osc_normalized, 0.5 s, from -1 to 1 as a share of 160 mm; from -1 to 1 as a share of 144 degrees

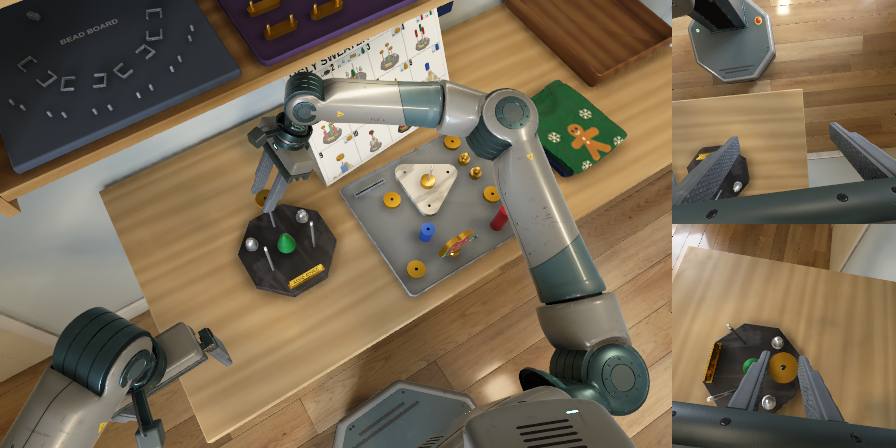R 686 25 172, 0 46 -89, 100 -2 -1, 40. L 405 298 312, 0 0 -100, 0 100 0, 128. Base. Camera 204 151 1054, 36 -22 -91, -55 -84 -1

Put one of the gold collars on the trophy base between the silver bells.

[0.001, -0.004, -0.077, 0.000, 0.000, 0.000, 1.00, 0.000, 0.000, 0.000, 0.000, 0.000, 0.000, -1.00, 0.000, 0.000, 0.000]
